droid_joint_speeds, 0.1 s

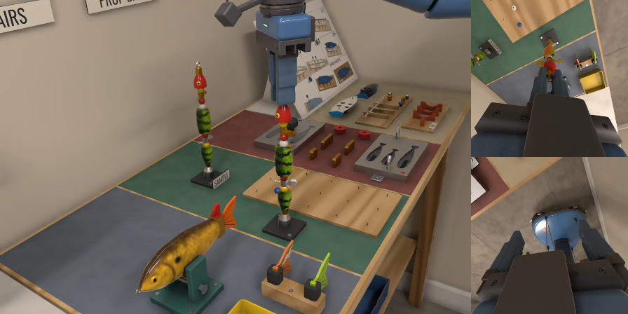R joints -31 23 88 0 -110 31, 496 32 122, 0 0 -100, 0 -100 0, 94. L joints 40 54 55 0 -110 -149, 559 621 257, 0 0 -100, -95 33 0, 13. Torso joints 787. Base. Camera 66 1063 489, 73 -51 -46, -60 -80 -6

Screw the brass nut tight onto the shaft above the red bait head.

[0.00, 0.00, 0.01, 0.00, 0.00, 0.00, 0.00, 0.01, -0.05, 0.10, 0.00, -0.05, -0.42, 0.71, 0.000, 0.000, 0.000, 0.00]
